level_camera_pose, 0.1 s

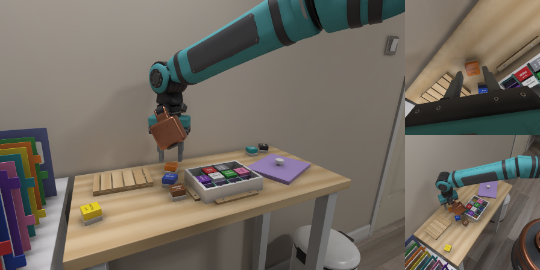R -89 242 632, 0 100 0, 99 0 -10, 45. Camera 294, 0 27 96, 100 -1 0
R478560408500600500599500490045

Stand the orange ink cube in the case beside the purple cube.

R478563408
